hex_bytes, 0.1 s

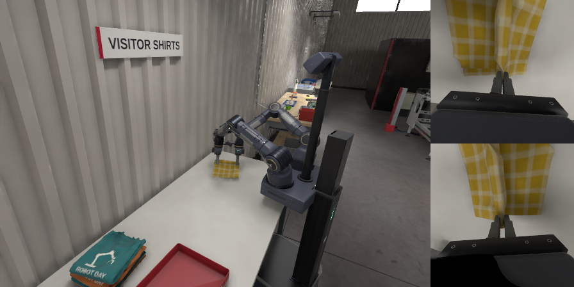R 198 807 1548, -3 98 -20, 12 20 97, 9. L 49 813 1556, -3 98 -20, -11 -20 -97, 3. Base. Camera 889, 2 39 92, 100 -4 0

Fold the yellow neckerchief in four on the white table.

7F98188047EF7EA806F2F7FE7F17FB813819806FA2800800800
